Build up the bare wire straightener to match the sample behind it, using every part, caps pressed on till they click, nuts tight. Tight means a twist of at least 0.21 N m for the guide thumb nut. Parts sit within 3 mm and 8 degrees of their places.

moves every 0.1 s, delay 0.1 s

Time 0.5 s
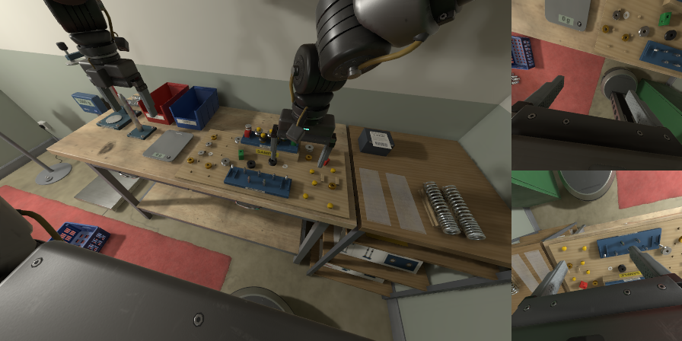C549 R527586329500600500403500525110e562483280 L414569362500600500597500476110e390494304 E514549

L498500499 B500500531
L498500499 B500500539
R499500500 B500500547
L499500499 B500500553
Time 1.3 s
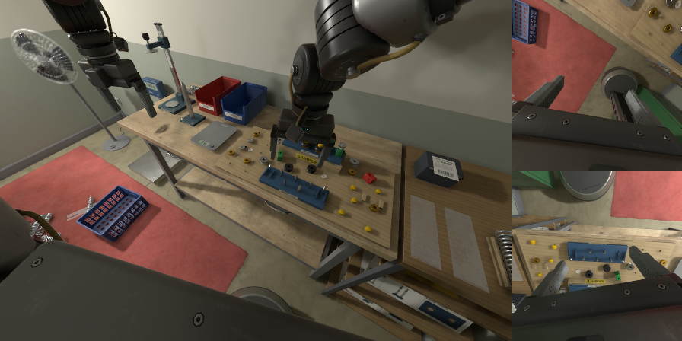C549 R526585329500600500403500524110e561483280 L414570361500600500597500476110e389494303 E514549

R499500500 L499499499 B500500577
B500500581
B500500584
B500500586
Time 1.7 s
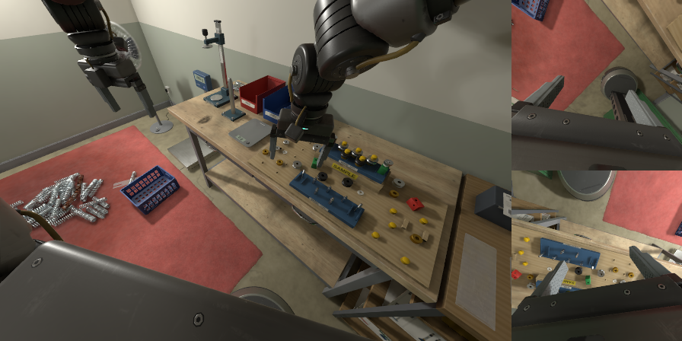C549 R526585329500600500403500524110e561483280 L414569361500600500597500476110e389494303 E514549

B500500586
L500500499 B500500586
B500500586
B500500586
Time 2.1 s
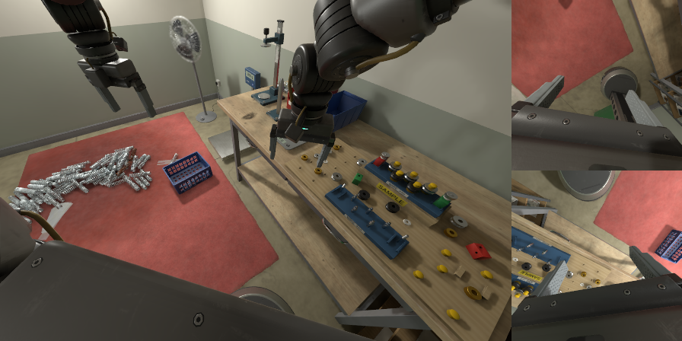C549 R526585329500600500403500524110e563483278 L414570361500600500597500476110e392494307 E514549

B500500583
B500500578
B500500577
B500500572
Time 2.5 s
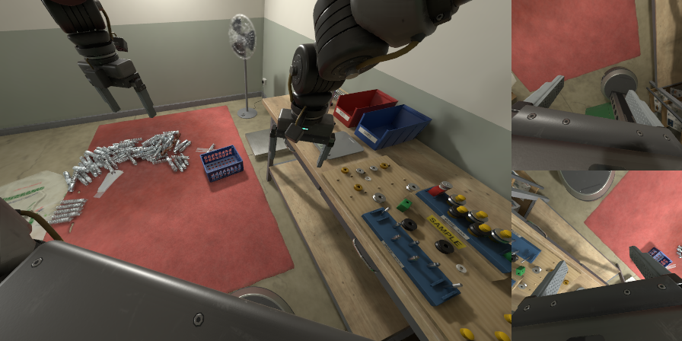C549 R526585329500600500403500524110e561484280 L414570361500600500597500476110e389494303 E514549

B500500568
R501500499 B500500561
L502499500 B500500556
B500500549
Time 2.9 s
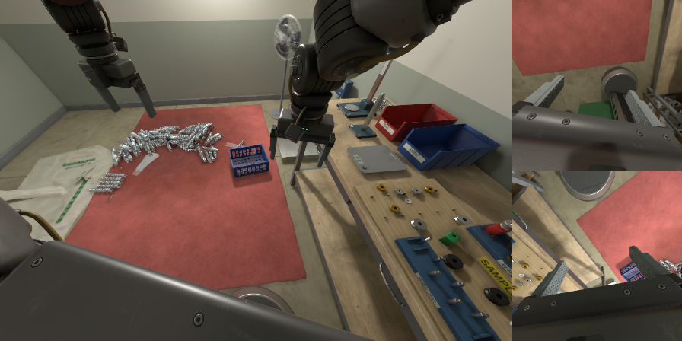C549 R526586329500600500403500524110e562483281 L414570361500600500597500476110e389494303 E514549

B500500542
B500500535
L501500500 B500500527
B500500520
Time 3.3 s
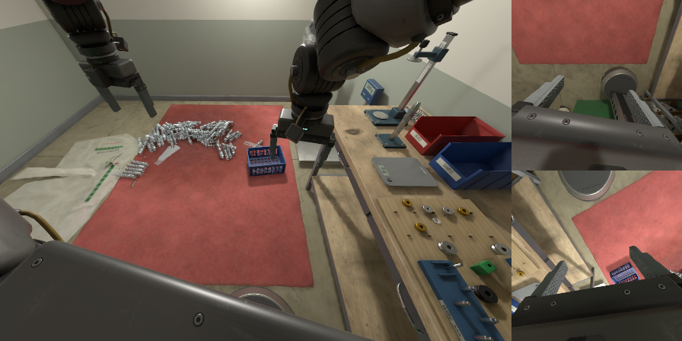C549 R526586329500600500403500524110e562483280 L414569361500600500597500476110e390494305 E514549

R502500500 L502500501 B500500512
B501500505
B508500500
B519500499
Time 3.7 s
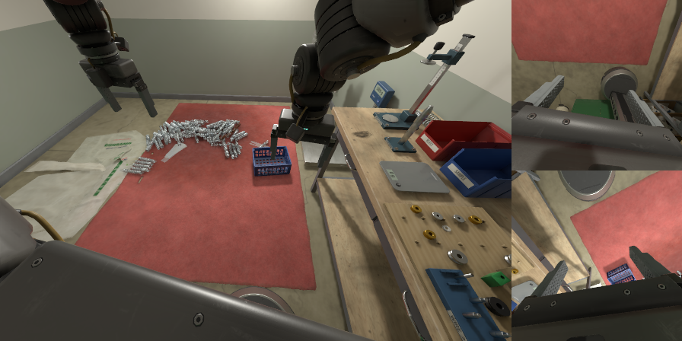C549 R527585329500600500403500524110e562483281 L414569362500600500597500476110e390494304 E514549

B532500499
R501502505 B542500500
B551500500
B559500500
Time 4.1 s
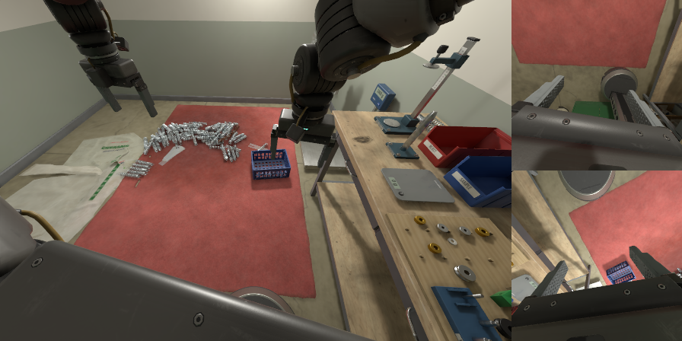C549 R527585329500600500403500525110e561483278 L414569362500600500597500476110e389494302 E514549

B564500500
B568500498
B568500499
B567500501
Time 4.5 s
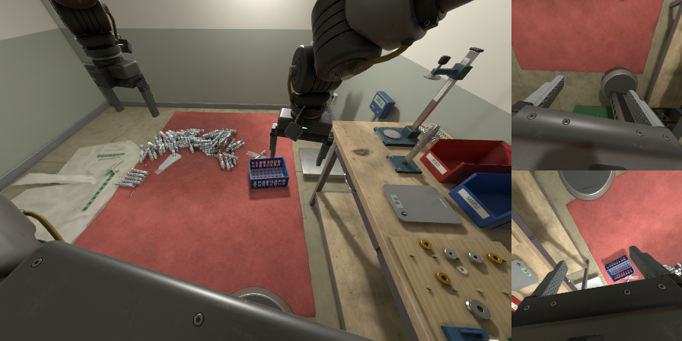C548 R527585334500600501403500524110e562487292 L415569367500600501597500476110e393496316 E514549

B561500501
B554500500
B545500500
B535500497
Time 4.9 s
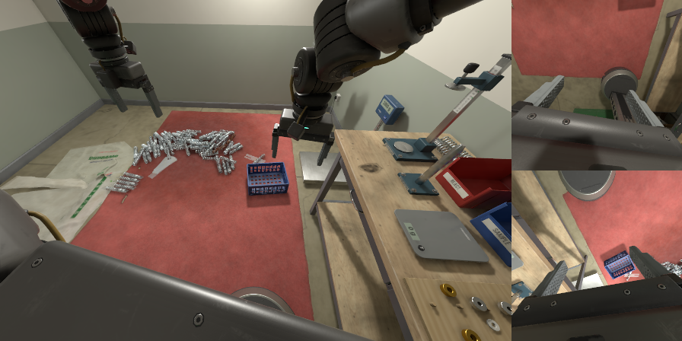C548 R528587334500600499403500524110e562487287 L416571366500600499597500476110e393496312 E514549

B523500499
B511500501
B503500496
B499500486
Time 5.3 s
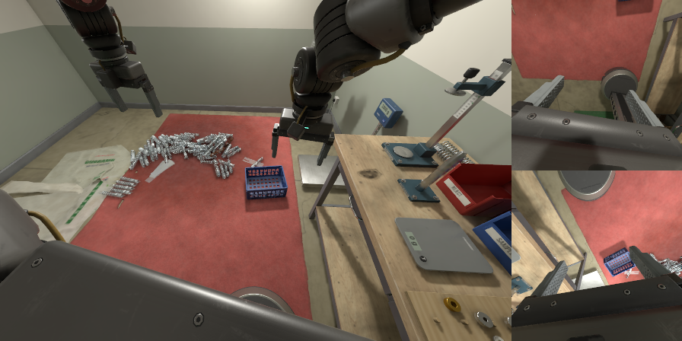C548 R528587334500600500403500524110e563487287 L416571366500600500597500476110e395496312 E514549

B498500473
R503500499 L504498499 B499500461
R503502503 B500500450
B500500440
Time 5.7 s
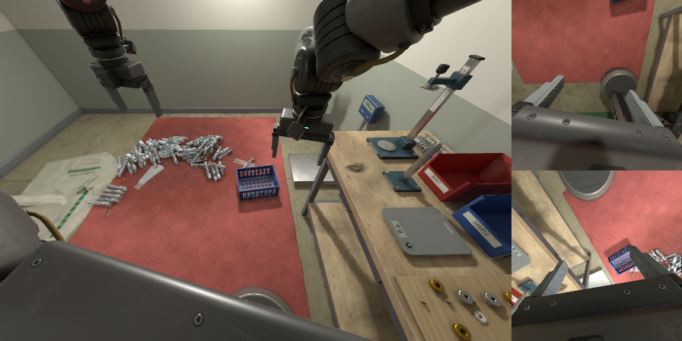C548 R528586335500600501403500524110e561487292 L416570367500600501597500476110e393496313 E514549

L501502506 B500500432
R501501501 B500500427
B500500422
L502499500 B500500421
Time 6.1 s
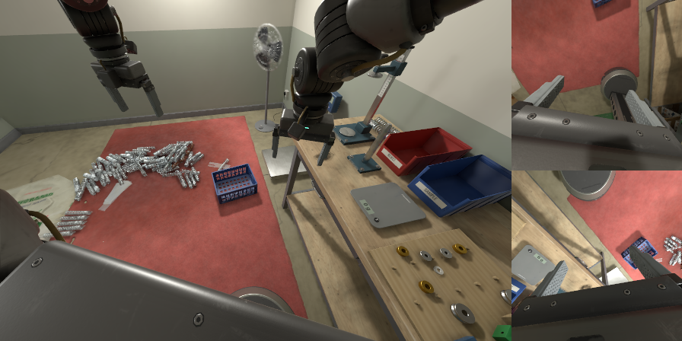C548 R529586334500600500403500524110e561487291 L416571367500600500597500476110e393496311 E514549

B500500420
B500500424
B500500426
B500500433
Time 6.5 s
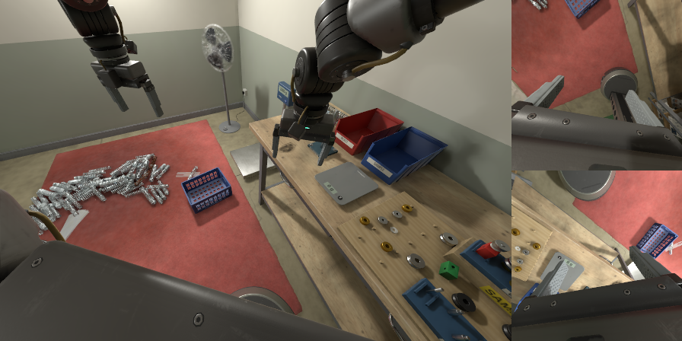C548 R529586334500600500403500524110e561487291 L416571367500600500597500476110e393496311 E514549

B500500442
B500500451
R499501502 L499501502 B500501463
B500501474
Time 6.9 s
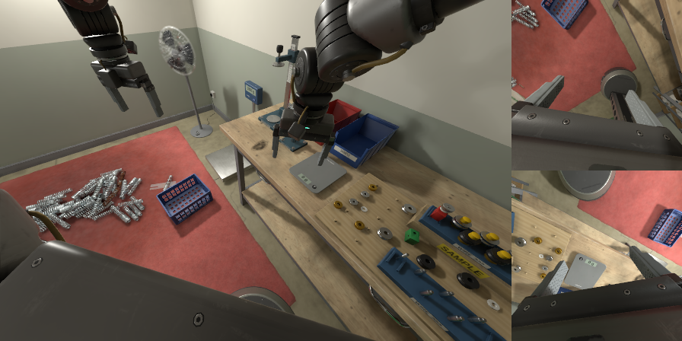C548 R528586334500600500403500524110e562487289 L416570367500600500597500476110e394496314 E514549

L497501502 B500501486
R498501502 L497501501
hold
hold
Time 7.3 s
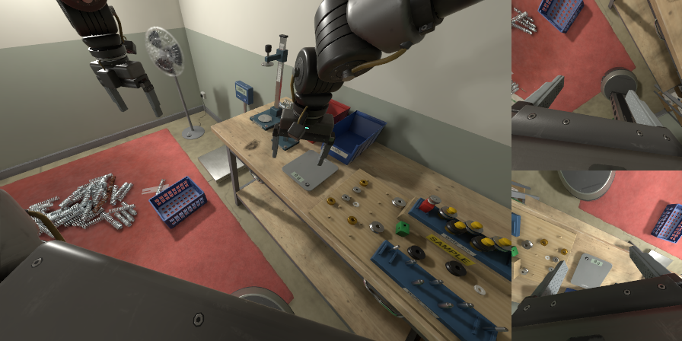C548 R528586334500600500403500524110e563487289 L416570367500600500597500476110e395496314 E514549

hold
hold
R501502502 L501501503 B500500500
R501499502 L501499502
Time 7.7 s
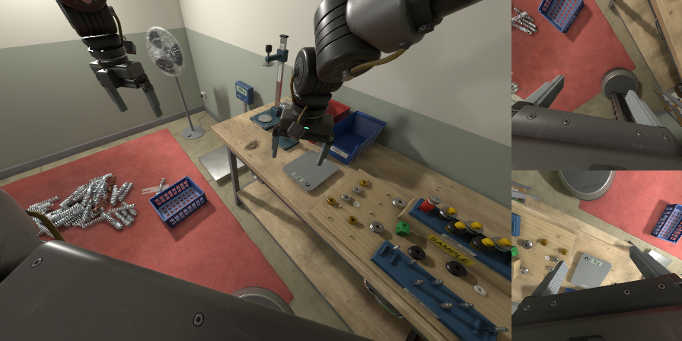C548 R528586334500600500403500524110e563487289 L416571367500600500597500476110e394496314 E514549

R500493502e502481488 L500493502e486489484
R500485502e501473488 L500485502e486480484
R500477502e501466487 L500477502e486473483
R500473501e502464485 L500472502e488470482
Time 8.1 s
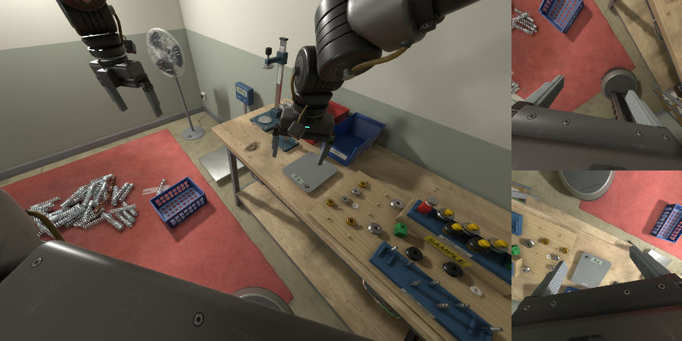C548 R528586334500600500403500524110e563487289 L416570367500600500597500476110e395496314 E514549

R500473502e502464486 L500473502e488470482
R500476502e502465487 L500475502e487471483
R500479502e501466488 L500478502e486473483
R500479503e501466487 L500477503e486473483
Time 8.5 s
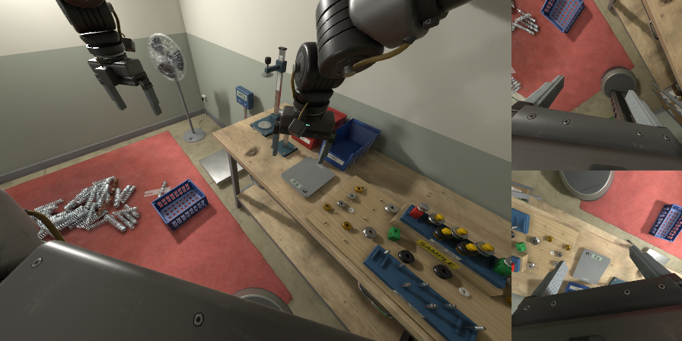C548 R528585334500600500403500524110e563486289 L416569367500600500597500476110e395495314 E514549

R500479503e501466487 L500478503e486473483
R500478502e502466488 L501478502e485473483
R500479502e502466488 L501479502e484473484
R500483502e502467490 L501483502e483475484
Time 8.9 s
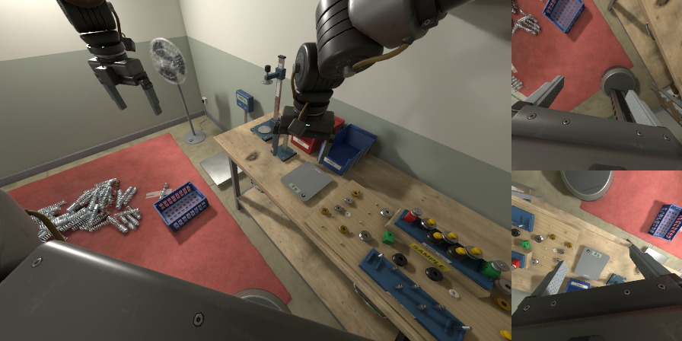C548 R528585334500600500403500524110e563487289 L416569367500600500597500476110e395495314 E514549

R500490502e501475490 L500490503e483482484
hold
R500501503
hold
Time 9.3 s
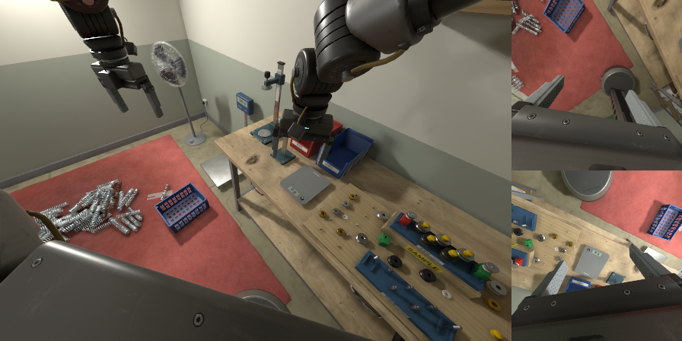C548 R528587334500600500403500524110e563487290 L416571367500600500597500476110e395496315 E514549

hold
hold
E497500
E480501
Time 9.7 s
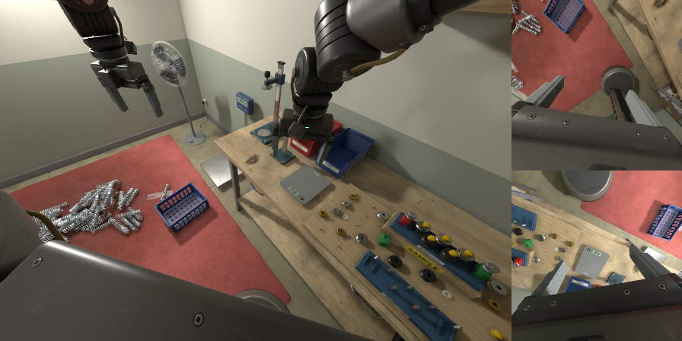C548 R528586335500600500403500524110e563487290 L416571367500600500597500476110e395496314 E514549

E450503
E415505
E387507
E372507
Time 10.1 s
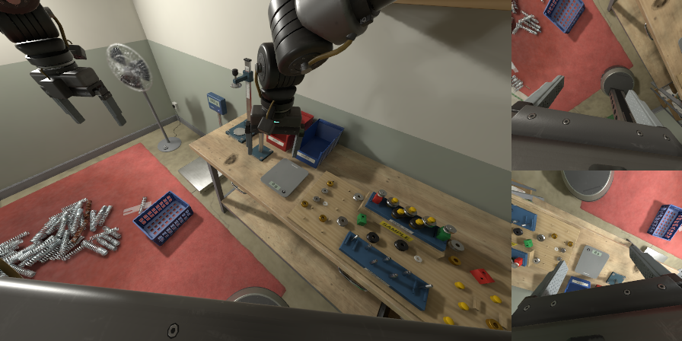C549 R505586338500600500400500503110e549487302 L388571346500600500600500497110e379496290 E501550

E375507
E396506
E430504
hold
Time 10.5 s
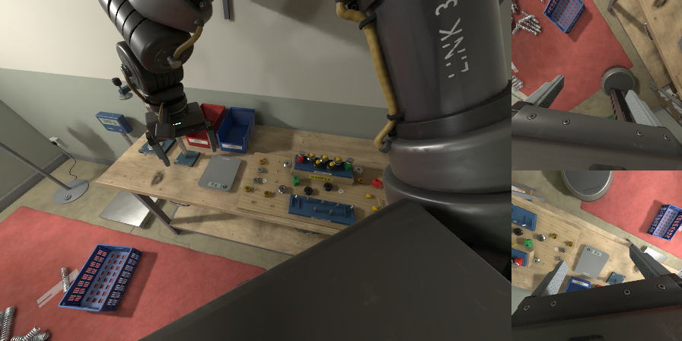C551 R450585326500600500413500451110e505486317 L345570273500600500587500549110e366495220 E471551

hold
hold
hold
hold
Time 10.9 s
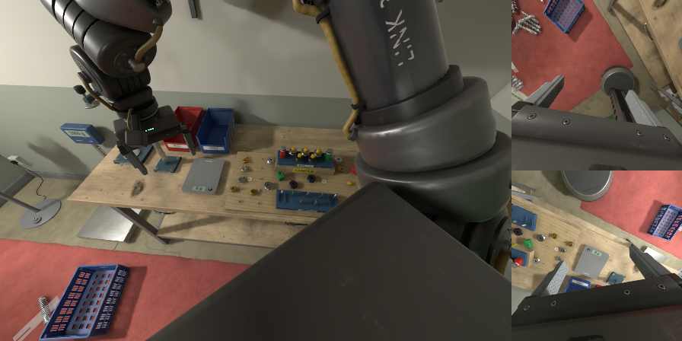C551 R445585323500600500415500447110e501486317 L343570264500600500585500553110e367495213 E468552

hold
R503510507500505500460 L490500495500496500500e504494474
R507520513500510500460 L479500487500492500500e505493471
R513532520499516500460e513507525 L467501477500486500500e502496468
R516538525499520500500e516516537 L460503473500483500500e501498469
R518542528500523500500e518522543 L459516472500482500500e497503468
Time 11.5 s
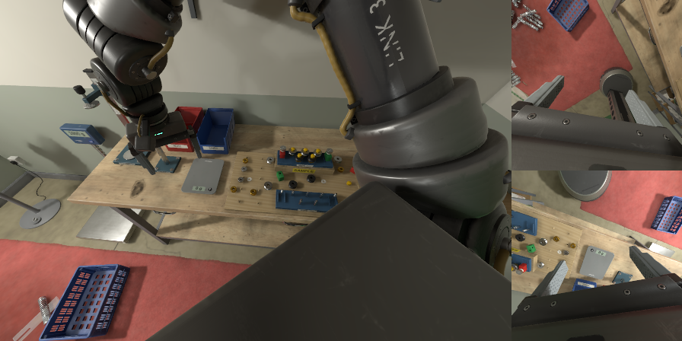C551 R448594328500600500408500460110e502493328 L335570258500600500577500564110e367495210 E468552

R519544529500523500500e519527543 L462529475499484500500
R519544530500523500500e521532544 L465539476499485500500
R519544529500523500460e523536543 L466541476500485500500
R519544528500524500464e522536537 L465541476500485501500
